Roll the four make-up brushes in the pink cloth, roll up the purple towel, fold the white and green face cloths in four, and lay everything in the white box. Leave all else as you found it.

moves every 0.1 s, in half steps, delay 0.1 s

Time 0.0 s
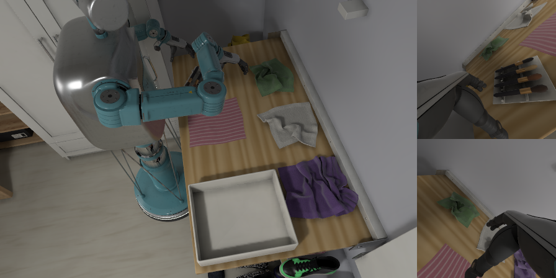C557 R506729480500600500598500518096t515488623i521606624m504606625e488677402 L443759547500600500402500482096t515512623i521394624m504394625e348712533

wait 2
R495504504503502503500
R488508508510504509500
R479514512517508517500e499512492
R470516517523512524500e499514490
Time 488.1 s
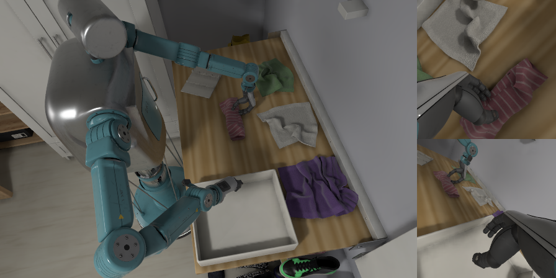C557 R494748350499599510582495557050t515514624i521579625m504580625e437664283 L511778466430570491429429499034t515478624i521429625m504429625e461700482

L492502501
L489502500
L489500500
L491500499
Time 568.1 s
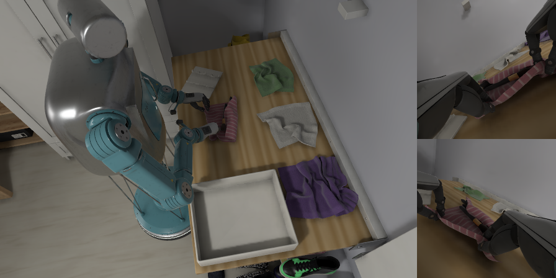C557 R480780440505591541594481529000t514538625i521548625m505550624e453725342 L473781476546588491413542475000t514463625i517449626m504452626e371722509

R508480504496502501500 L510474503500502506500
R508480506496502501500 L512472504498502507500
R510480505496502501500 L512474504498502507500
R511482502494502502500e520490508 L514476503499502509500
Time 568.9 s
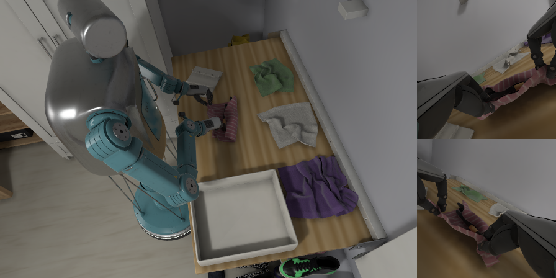C557 R483773442503593536595485529000t514538625i521548625m505550624e459723344 L478771477536593488408532477000t514463625i517449626m504452626e381718520

R517488505495502504500 L523480505496502512500
R517490505495500504500 L524480506497502514500
R518490504495500504500 L525482506497504514500
R520490503496502506500 L525486506497504514500
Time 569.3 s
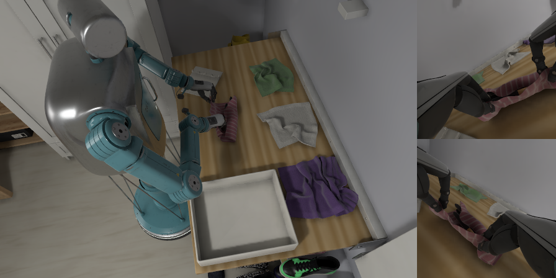C557 R487771443501595532595490528000t514538625i521548625m505550624e462721347 L483767478525595484405522478000t514463625i517449626m504452626e390716525

R521490505496502506500 L525488506496502512500
R521492505496502506500 L528488507498502511500
R524492506496502506500 L530488506498502513500
R525494506494502508500 L530490506498504513500
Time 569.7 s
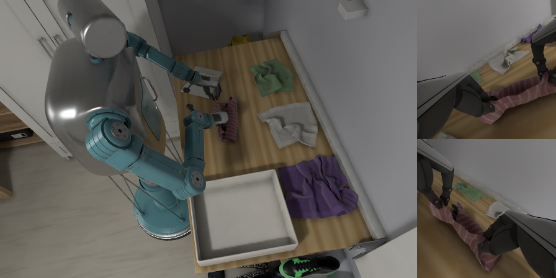C557 R491769443498595530596494527000t514538625i521548625m505550624e465719349 L487765479518597482403514479000t514463625i517449626m504451626e398715527

R525494506494502508500e524484515 L529492504498504513500e544490510
R527496505494502508500 L530496506498502513500e543490506
R527498505496502508500 L530498506498502513500
R527500505496502508500 L529502504497504514500
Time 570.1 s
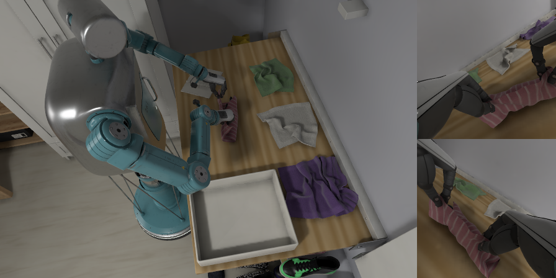C557 R497768445492596526597501526000t514538625i521549625m505550625e469716353 L494763480507598481402503482000t514463625i517449626m504451626e407713528

R527502505496502508500 L529502504497506514500
R527502505496502508500 L530504506498506511500
R527504505496502508500 L529504504498506511500
R523502505498502507500 L525504504500506511500
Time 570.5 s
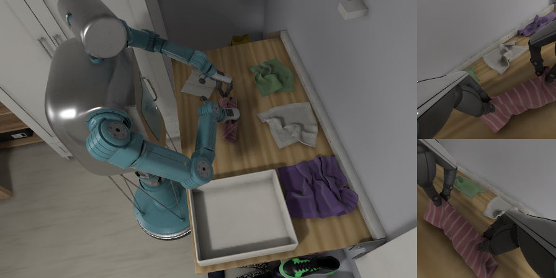C557 R503769446487596523597508524000t514538625i521549625m505550625e471714356 L500764481496598478401493486000t514463625i517449626m504451626e415712527

R516502503499502504500 L518502504498504507500
R509502501 L509502501499502503500
hold
hold
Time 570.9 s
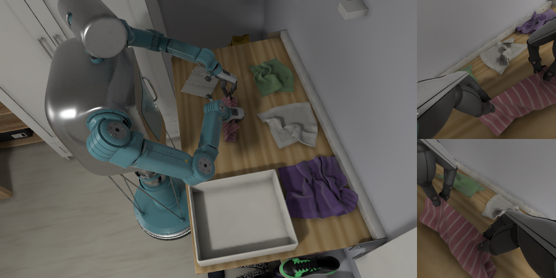C557 R505769446485596523597510523000t514538625i521549625m505550625e472713357 L502765482493597478401490488000t514463625i517449626m504451626e418711527

hold
hold
hold
R503500501499500503500 L504502501501500502500
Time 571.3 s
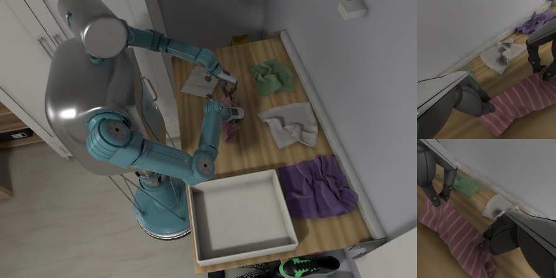C557 R505769446485596523597510523000t514538625i521549625m505550625e472713357 L502765482493597478401490488000t514463625i517449626m504451626e418711527

R507502502499500504500 L509504501499502504500
R511504502499500504500 L514506503498504507500
R513504502499502504500 L517506505499504509500
R516504503498502505500 L520506503501502508500
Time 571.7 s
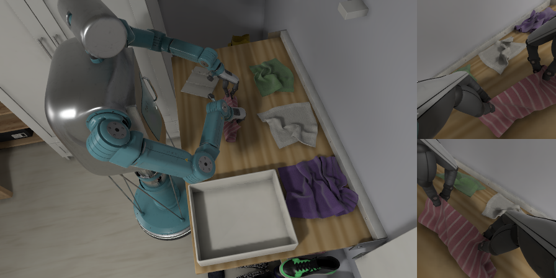C557 R507770446482596523597513523000t514538625i521549625m505550625e473712359 L504766482488597478402486490000t514463625i517449626m504451626e421711526

R516504503498500507500 L520508501500502506500
R514504503500500506500 L520506503498504507500
R514504503500502506500 L518506504498504507500
R516504503499502504500 L518506504500504506500
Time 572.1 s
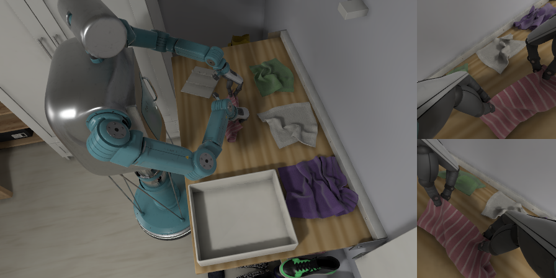C557 R509771447478595522596517522000t514538625i521549625m505550625e474711361 L508767483483596477402481492000t514463625i517449626m504451626e426710523

R516504503499502504500 L518506502500504506500
R511504502499500504500 L516504503500502506500
R509504501499500504500 L511504502499502504500
hold
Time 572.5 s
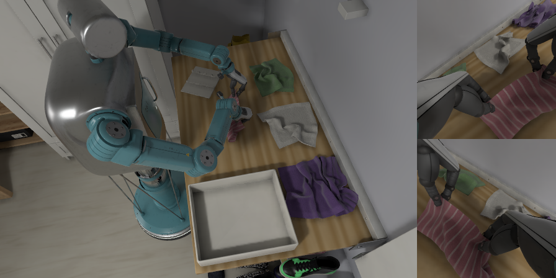C557 R512772447475594522595521522000t514538625i521549625m505550625e474710363 L511768483478595478403476495000t514463625i517449626m504451626e431710521

L502500499
hold
hold
hold
